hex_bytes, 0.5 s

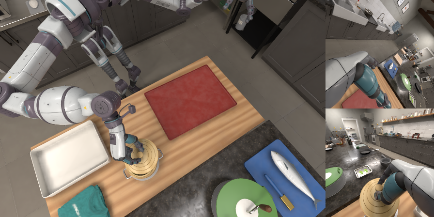R -100 695 78, 53 83 -19, -30 -3 -95, 11, tips 22 35 153, 25 77 155, 9 56 79. L 380 566 761, -28 32 -91, -94 -29 19, 119, tips 21 14 152, 30 -130 154, 6 -130 154. Base. Camera 996, 0 92 38, 100 0 0

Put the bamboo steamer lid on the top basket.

78D8CB82A7F580A802FFF800800800800800800800800800800800800800800800000800800800800800800800800800800800800
